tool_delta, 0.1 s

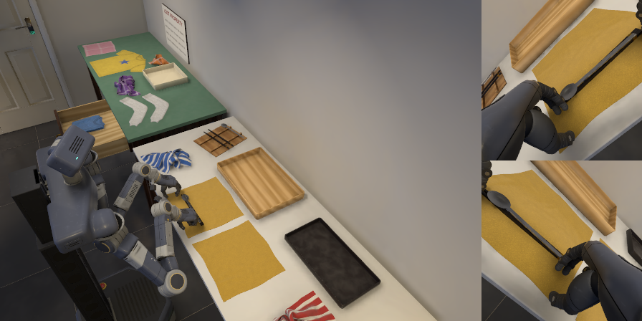R -249 1317 1029, 0 100 0, 79 0 62, 35, tips 15 22 124, 24 71 126, 7 72 126, -10 40 66, -21 39 59. L -356 1316 1224, 0 100 0, -93 0 -38, 35, tips 14 -22 125, 23 -71 126, 6 -72 126, -10 -40 65, -21 -39 59. Base. Camera 2159, 0 66 75, 100 0 0

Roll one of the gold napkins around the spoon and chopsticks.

R501500510500500500501t500500500i500500500m500500500r500500499l499500500 L500500509t500500500i500500500m500500500r500500500l500500500 B500500500
